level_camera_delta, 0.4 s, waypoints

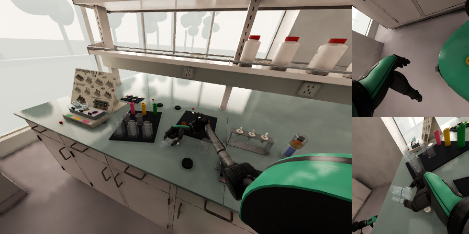R -14 449 453, -55 43 -72, -80 0 60, 21, tips 15 21 124, 15 71 125, 7 45 63, -10 43 56, -22 42 51. L -311 925 -182, -7 98 -20, 47 -14 -87, 96, tips 15 12 123, 21 -106 124, 4 -106 125, -13 -107 122, -28 -104 102. Base. Head -32 28. Camera 1344, 3 54 84, 100 -5 0

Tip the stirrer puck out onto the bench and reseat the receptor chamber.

R498478499524500483485t501522494i502479494m500500500r500499500l501500500 L500500500 B500500500
